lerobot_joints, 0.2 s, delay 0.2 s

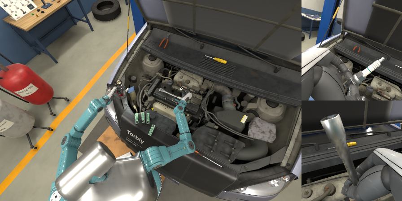R joints 0 48 16 86 -23 -42 130, 487 -706 942, 82 -29 -49, -13 -94 33, 0, tips 16 40 124, 17 52 125, 6 45 65. L joints 82 -3 -60 76 58 -44 77, 534 -234 1169, -20 -86 -46, -96 26 -7, 2, tips 17 -34 106, 19 -57 108, 7 -45 63. Torso joints 303. Base. Camera -35 -242 2006, 46 -13 -88, -38 -92 -7
{"right_j1.pos": -0.3, "right_j2.pos": 47.9, "right_j3.pos": 15.9, "right_j4.pos": 86.2, "right_j5.pos": -23.0, "right_j6.pos": -42.3, "right_j7.pos": 129.8, "right_grip.pos": 0, "right_thumb_x.pos": 15.8, "right_thumb_y.pos": 40.0, "right_thumb_z.pos": 123.7, "right_index_x.pos": 17.3, "right_index_y.pos": 51.8, "right_index_z.pos": 125.2, "right_middle_x.pos": 6.3, "right_middle_y.pos": 44.5, "right_middle_z.pos": 65.4, "left_j1.pos": 82.1, "left_j2.pos": -2.9, "left_j3.pos": -60.3, "left_j4.pos": 75.6, "left_j5.pos": 58.2, "left_j6.pos": -43.9, "left_j7.pos": 76.6, "left_grip.pos": 2, "left_thumb_x.pos": 17.2, "left_thumb_y.pos": -34.1, "left_thumb_z.pos": 106.1, "left_index_x.pos": 18.6, "left_index_y.pos": -57.1, "left_index_z.pos": 107.8, "left_middle_x.pos": 6.6, "left_middle_y.pos": -44.6, "left_middle_z.pos": 63.2, "t1.pos": 302.7, "forward.pos": 0.0, "left.pos": 0.0, "turn_left.pos": 0.0}

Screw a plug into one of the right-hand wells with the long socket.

{"right_j1.pos": 29.6, "right_j2.pos": 53.2, "right_j3.pos": -1.4, "right_j4.pos": 58.0, "right_j5.pos": -5.4, "right_j6.pos": -39.3, "right_j7.pos": 112.8, "right_grip.pos": 0, "right_thumb_x.pos": 15.9, "right_thumb_y.pos": 43.1, "right_thumb_z.pos": 122.6, "right_index_x.pos": 17.3, "right_index_y.pos": 49.7, "right_index_z.pos": 124.1, "right_middle_x.pos": 6.4, "right_middle_y.pos": 43.8, "right_middle_z.pos": 65.7, "left_j1.pos": 82.1, "left_j2.pos": -2.9, "left_j3.pos": -60.3, "left_j4.pos": 75.6, "left_j5.pos": 58.2, "left_j6.pos": -43.9, "left_j7.pos": 76.6, "left_grip.pos": 0, "left_thumb_x.pos": 19.2, "left_thumb_y.pos": -40.1, "left_thumb_z.pos": 103.2, "left_index_x.pos": 19.5, "left_index_y.pos": -51.7, "left_index_z.pos": 105.4, "left_middle_x.pos": 6.6, "left_middle_y.pos": -44.7, "left_middle_z.pos": 63.2, "t1.pos": 302.8, "forward.pos": 0.0, "left.pos": 0.0, "turn_left.pos": 0.0}
